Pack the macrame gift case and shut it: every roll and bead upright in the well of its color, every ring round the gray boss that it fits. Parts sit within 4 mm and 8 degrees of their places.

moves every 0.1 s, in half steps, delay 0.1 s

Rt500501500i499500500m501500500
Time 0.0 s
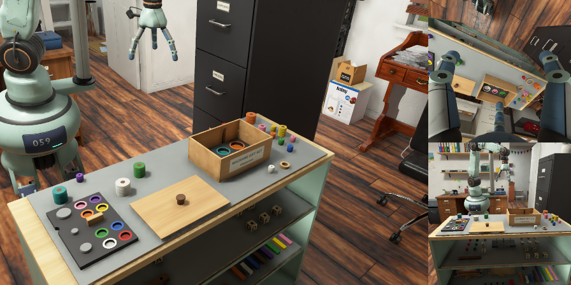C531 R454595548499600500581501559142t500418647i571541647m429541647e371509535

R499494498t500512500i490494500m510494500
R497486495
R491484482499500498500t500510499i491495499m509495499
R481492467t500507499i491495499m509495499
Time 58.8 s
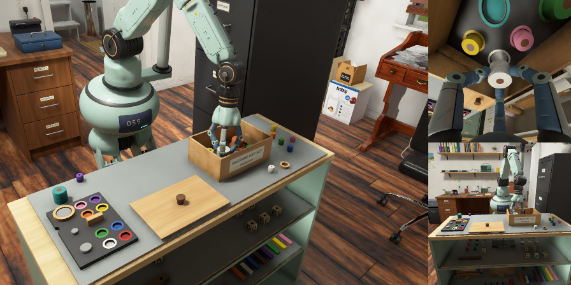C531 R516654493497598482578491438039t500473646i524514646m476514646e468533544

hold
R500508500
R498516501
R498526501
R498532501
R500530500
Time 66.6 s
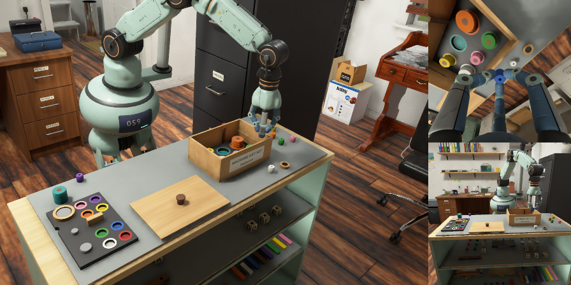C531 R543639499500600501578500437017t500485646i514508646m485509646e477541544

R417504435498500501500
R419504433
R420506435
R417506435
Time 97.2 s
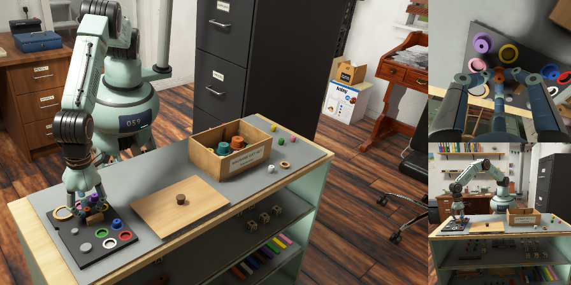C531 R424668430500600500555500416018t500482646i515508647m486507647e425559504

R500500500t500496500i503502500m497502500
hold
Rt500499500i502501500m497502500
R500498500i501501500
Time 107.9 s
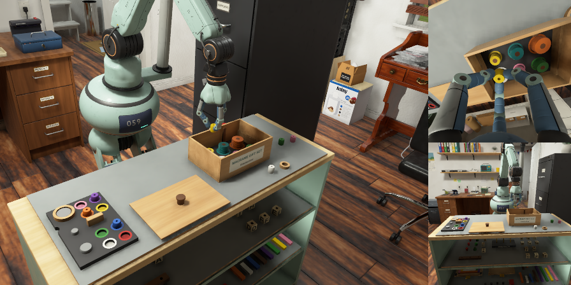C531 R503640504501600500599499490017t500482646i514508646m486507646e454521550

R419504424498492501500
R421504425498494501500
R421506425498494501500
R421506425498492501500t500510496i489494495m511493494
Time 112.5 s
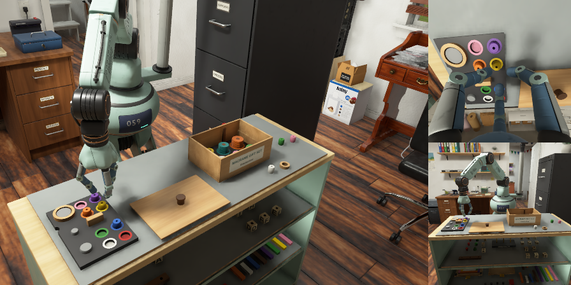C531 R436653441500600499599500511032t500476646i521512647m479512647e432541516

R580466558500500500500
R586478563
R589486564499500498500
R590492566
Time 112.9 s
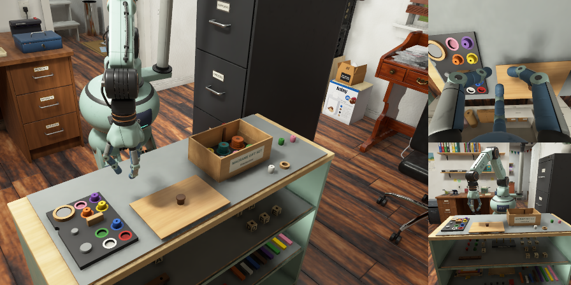C531 R454646453499600498599501511033t500476646i521512647m479512647e439533525

R590494566
R587494565500500500500
R590496566499500498500
R590496566499500498500
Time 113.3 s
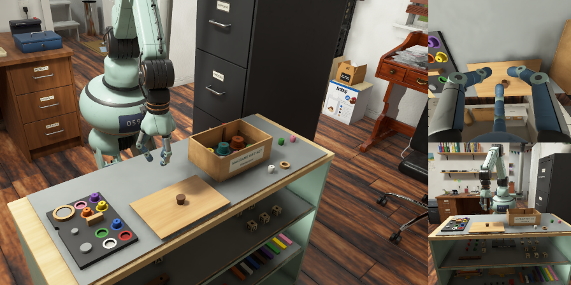C531 R473645467500600497599501511033t500476646i521512647m479512647e447528534

R587496565
R586494563499500498500
R589496564
R590496566499500498500
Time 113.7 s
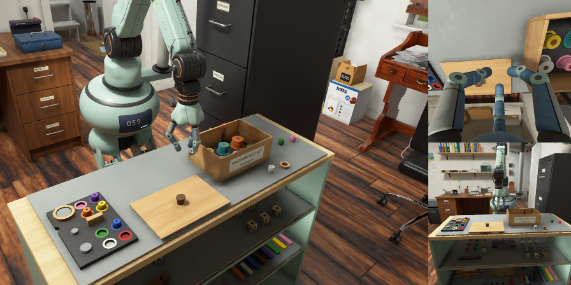C531 R492644481500600496599500511033t500476646i521512647m479512647e454526541

R590496566
R590496566499500498500
R590496566
R587496565497498499500
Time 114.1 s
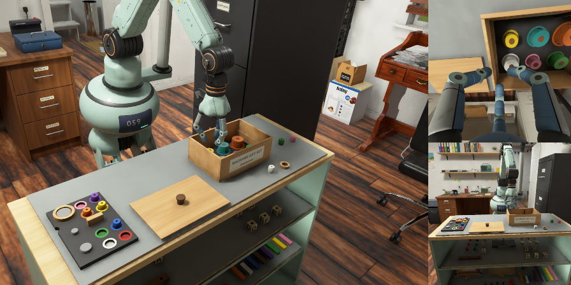C531 R512643496500600494599500511033t500476646i521512647m479512647e462527546

R590496566
R590496566499500498500
R590498566
R587500565499500498500
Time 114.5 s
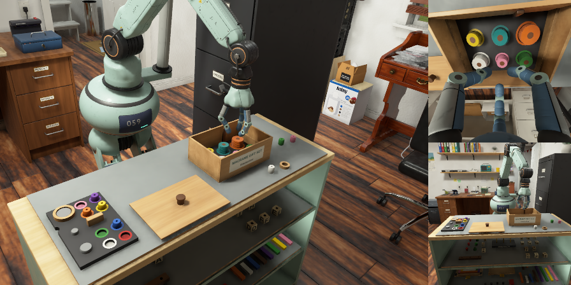C531 R531642510500600492599501511033t500476646i521512647m479512647e471530552

R588502567
R590506566499500498500
R589512564
R586520563499500498500
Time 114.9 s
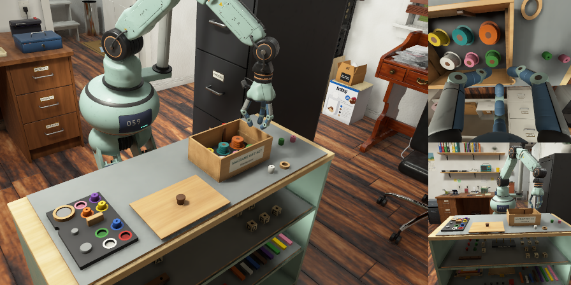C531 R551643524500600491599501511033t500476646i521512647m479512647e482537557

R582528561
R577542557499500498500
R570554550
R552560536499500498500
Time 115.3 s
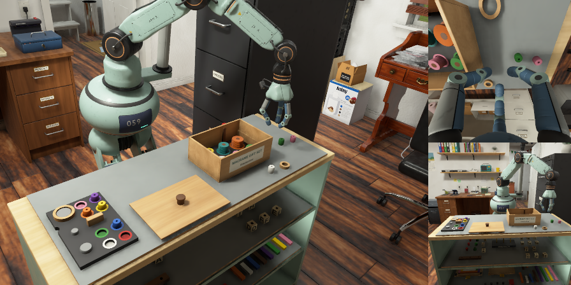C531 R568651537500600490599501511033t500476646i521512647m479512647e494550563

R530558521
R513542508
R502528503
R500514500
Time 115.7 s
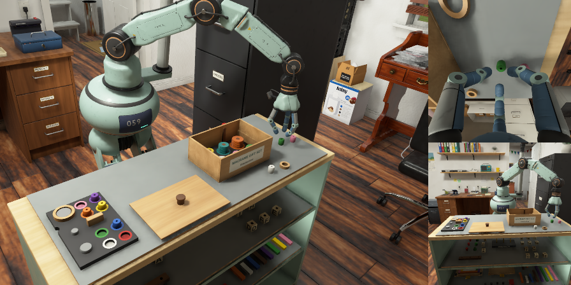C531 R574661541501599490599500511033t500476646i521512647m479512647e499558564

R500504500
hold
hold
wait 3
R500512500
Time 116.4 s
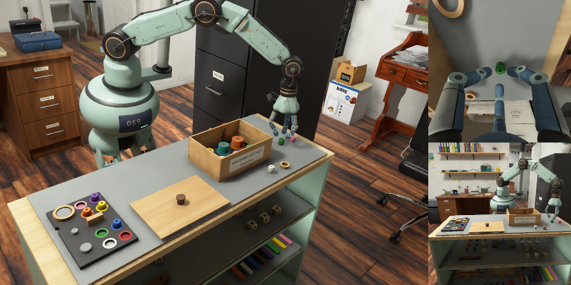C531 R574662541501599490599500511033t500476646i521512647m479512647e499558564

R501524502
R501528502
R500524500t500505500i495498500m505497500
R500516500
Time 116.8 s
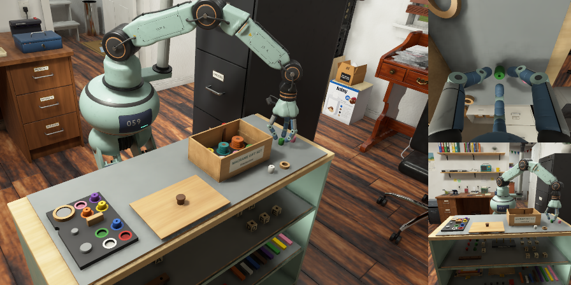C531 R574668542501599490599500511031t500477646i521512647m480512647e500561563

R500508500i495497500
Rt500505500i495497500m505497500
Ri495497500m505497500
Rt500505500i495497500m505497500
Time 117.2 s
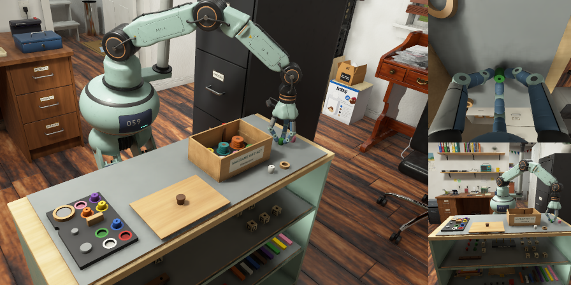C531 R574669542501599490599500511020t500482647i516509647m484509647e500561563

Rt500502499i496497498m504498498
Rt500506497i491495495m509495495
Rt500509495i487492492m513493492
Rt500510495i487493492
hold
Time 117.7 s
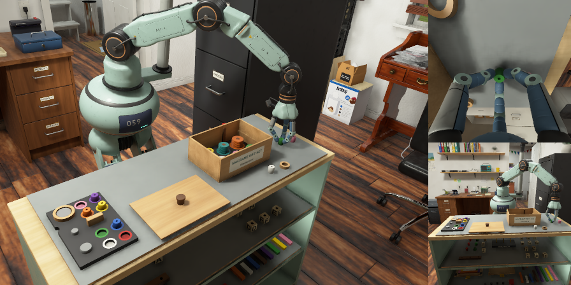C531 R574669542501599490599500511017t500483646i514508647m486508647e500561563

hold
R500488500t500509496
R500472500
R500448500
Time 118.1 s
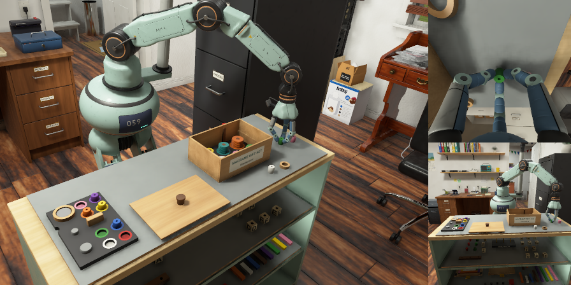C531 R574667542501599490599500511017t500483646i514508646m486508647e499560563

R499432498
R493422493
R483422485500498500500
R462432467
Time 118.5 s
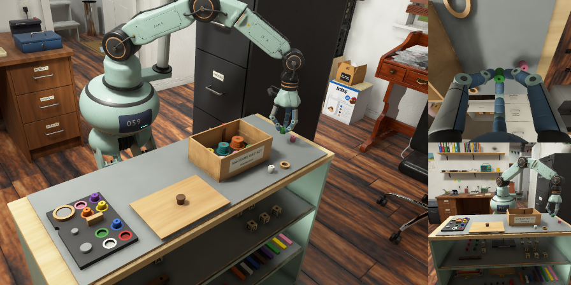C531 R574654541502599490599500511017t500483646i514508646m486508647e496553564

R446442449498498501500
R433458436
R427470431501498502500
R424482430501498502500
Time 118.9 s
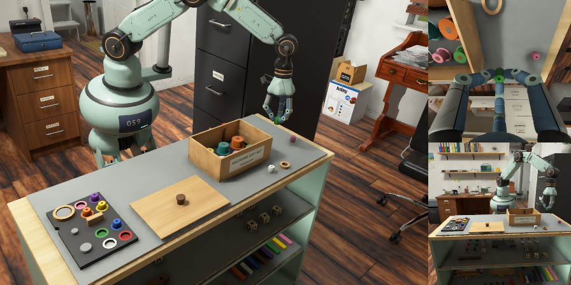C531 R561641529502599489599500513017t500483646i514508646m486508647e484539559

R422488427500496500500
R422494427
R422498427498498501500
R424504427499498503500
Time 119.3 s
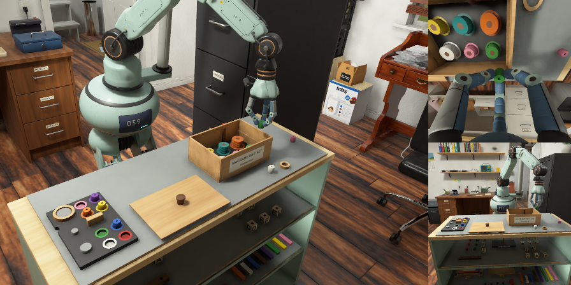C531 R544638514502599490599499515017t500483646i514508646m486508647e474532553

R422504427499498503500i489493494m511492494
R421504425498496501500
R422504427
R423506429500498500500
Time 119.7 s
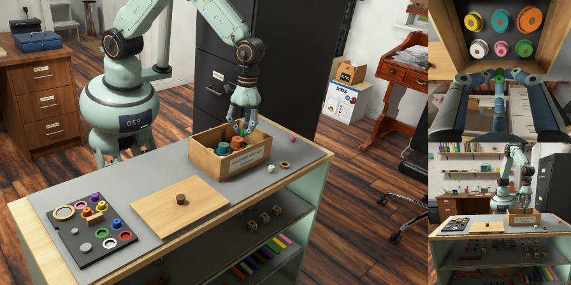C531 R529639499502599490599500517017t500483646i514508646m486508647e468530548

R424506427
R424506427498496501500
R422504427
R421504425498498501500
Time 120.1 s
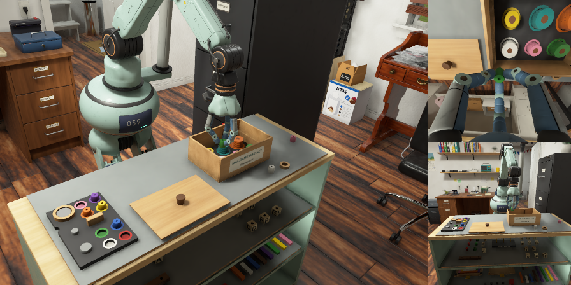C531 R511641482502599490598500520017t500483646i514508646m486507647e459529541

R422506427500498500500
R423506429501496502500
R423504429
R423506429498498501500
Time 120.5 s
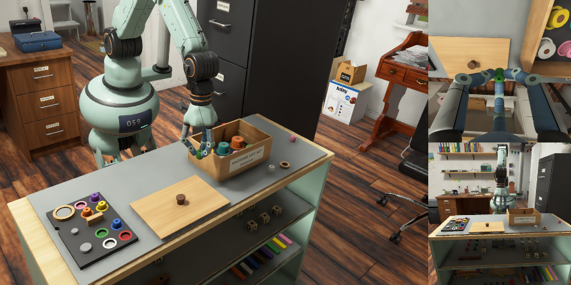C531 R495641468503599490598500521017t500483646i514508646m486507647e454531535

R424506427498496501500
R423504426
R422506427498498501500
R423506429498498501500
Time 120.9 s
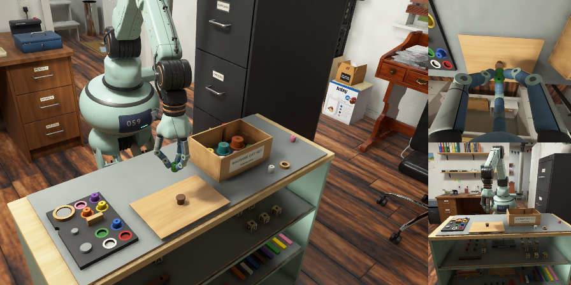C531 R477643450502600490597500524017t500483646i514508646m486507647e446536525

R423506429
R422508427500498500500
R424512427500496500500
R424516427
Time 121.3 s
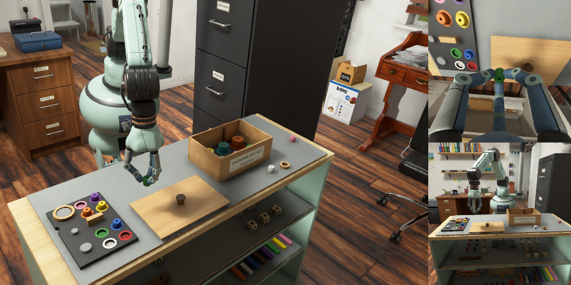C531 R460644434503600491597500525017t500483646i514508646m486507647e439545515

R425524429498498501500
R429534434498498501500
R436544441497498499500
R453550457497498499500
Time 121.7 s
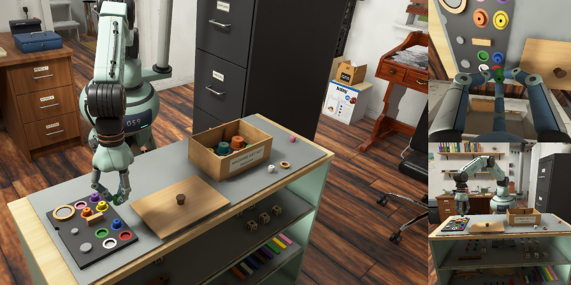C531 R444651419503600491596500527017t500483646i514508646m486507647e432558505

R473550472
R486540485
R494526494
R500512500
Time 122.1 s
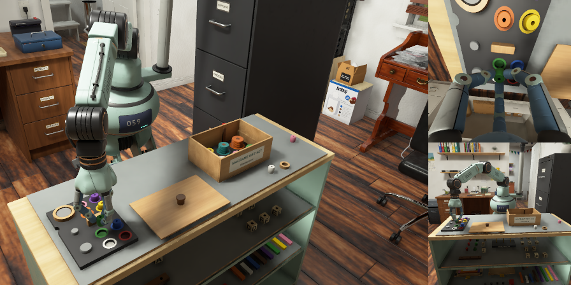C531 R438659414503599490596500528017t500483646i514508646m486507647e430566502

R501504502
hold
Ri490492494m512493493
hold
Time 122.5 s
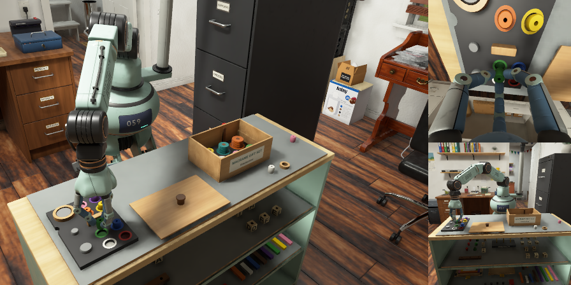C531 R438661414503599490596500528017t500483646i514508646m486507647e430566501

hold
hold
R499508498
R499516498
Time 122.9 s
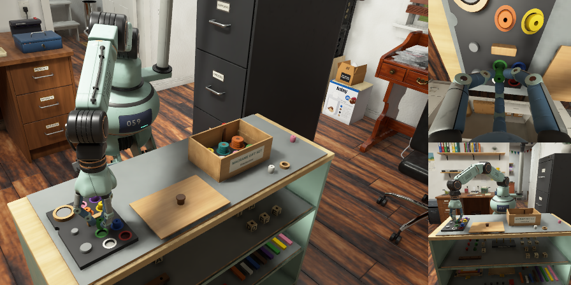C531 R438661414503599490596500528017t500483646i515507646m486508646e430566501

R500522500
R502522499
R500520500
R500516500t500507497i492495496m508495496
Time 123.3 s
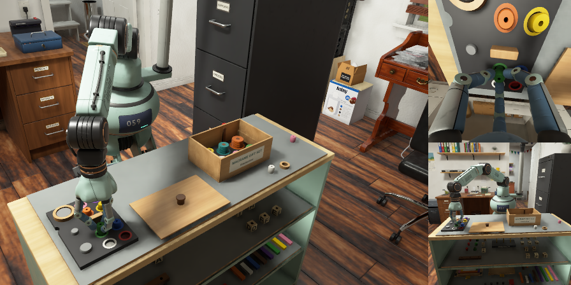C531 R438666414503599490596500528017t500483646i515507646m486508646e430569500

R500512500t500502499i497498499m503498499
Rt500499500i501500500m499501500
R500502500t500497500i503502500m497502500
Rt500496500i504502500m496502500
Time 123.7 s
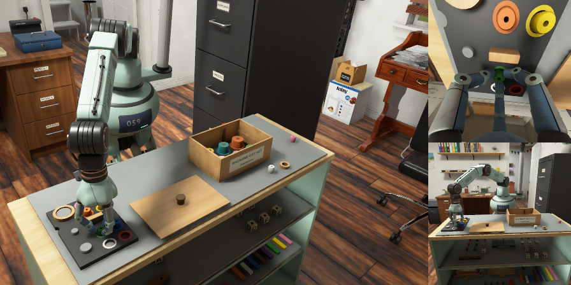C531 R438668414503599490596500528020t500481647i516508647m485508647e430570500

hold
Ri502502500m497502500
R500498500
R500486500
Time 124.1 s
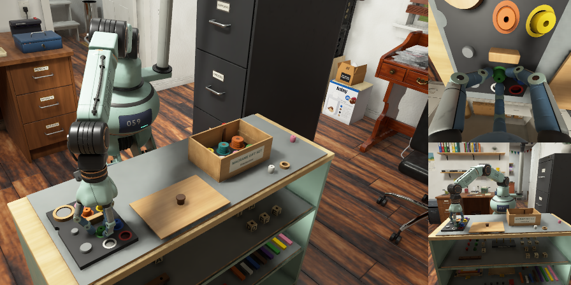C531 R438668414503599490596500528027t500478647i519510647m482510647e430570500

R500474500
R505458504
R517448511
R539448527503502501500
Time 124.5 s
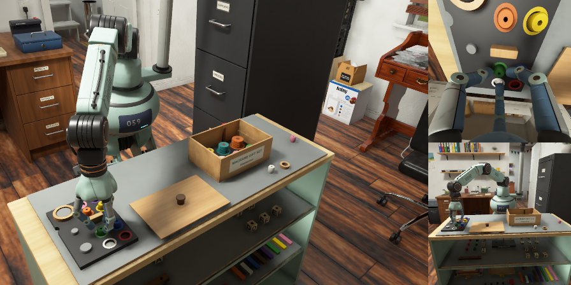C531 R439662414503599490596500528028t500478647i519511647m481511647e430567501

R560456542
R576468551503504501500
R584478555
R587488558503504501500
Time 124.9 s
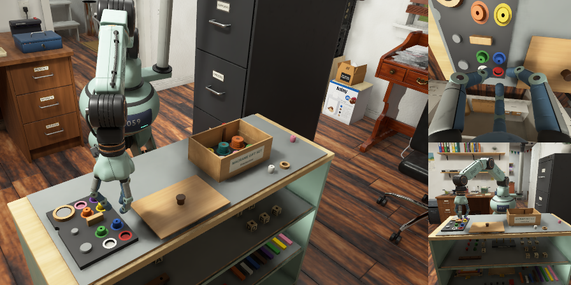C531 R453652424502600491597500525028t500478647i519511647m481511647e438553509

R589492559503504501500
R589492559503504501500
R587494558502506499500
R589494559502506499500
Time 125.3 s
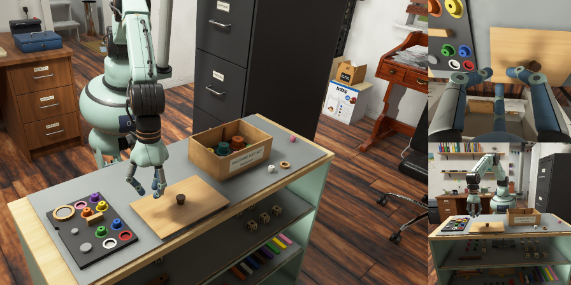C531 R472650437501600492597501523028t500478647i519511647m481511647e447547516

R589494559503504501500
R589494559504504500500
R587494558504506500500
R587494558
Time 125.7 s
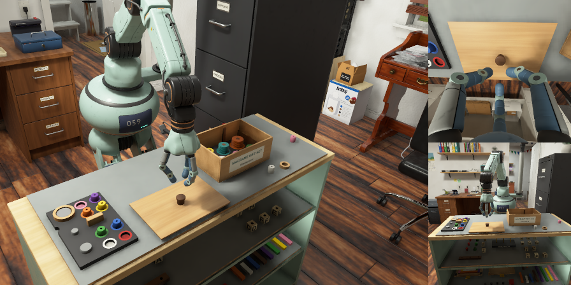C531 R491649449501600493598500519028t500478647i519511647m481511647e456544522

R590494561503504501500
R587494560503506501500
R589494559502506499500
R589496559503504498500
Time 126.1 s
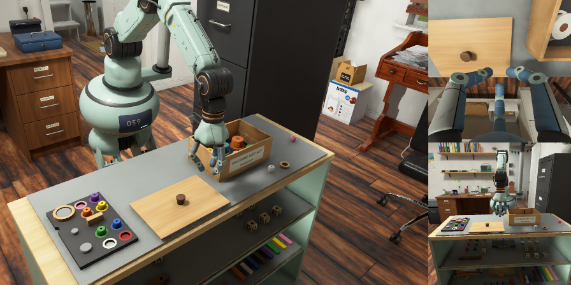C531 R510648463500600495599501514028t500478647i519511647m481511647e465544528

R589496559504504500500t500494500i505503500m495503500
R589496559503506501500t500491500i508505500m492504500
R590496558502506499500m493504500
R589498559502504499500
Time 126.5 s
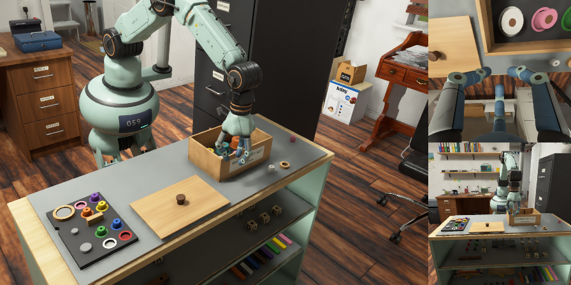C531 R529647475500600496599501511040t500471647i524514647m476514647e474548533

R587502558502504499500t500499500
R587508558503504498500
R587512558503504498500
R587518558503504501500
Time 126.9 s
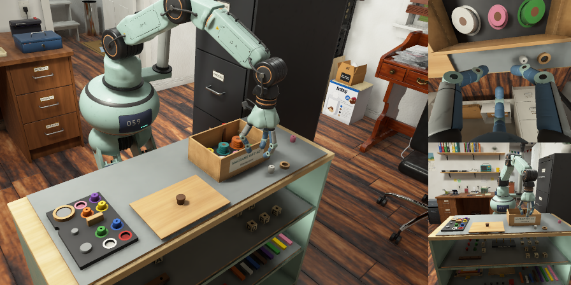C531 R549648488500600498600500507046t500469647i527516647m473515647e484555538

R584528555503504501500
R576542551502504499500
R567552545502504499500
R547558532502504499500
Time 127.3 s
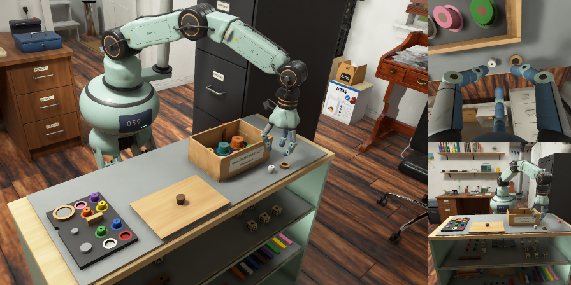C531 R566655500499600499600501504046t500469647i527516647m473515647e495571543

R527556516
R512542507
R505526504
R503512501
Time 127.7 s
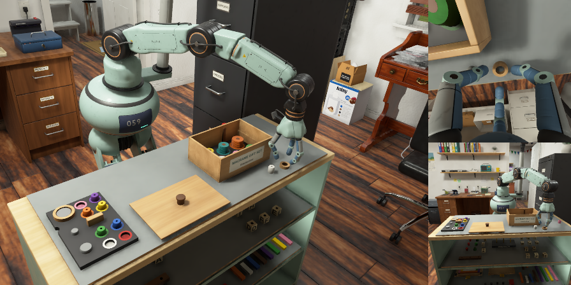C531 R571665504499600500600501503046t500469647i527516647m473515647e498579543

hold
hold
hold
hold
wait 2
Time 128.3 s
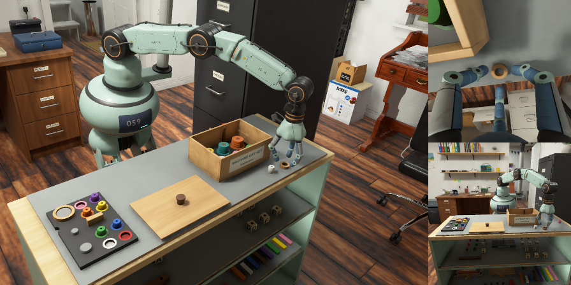C531 R572666504500600500600500503046t500469647i527516647m473515647e498580543

R498508501
R498518501500502500500
R499522498
R501520497t500505500i495497500m504497500
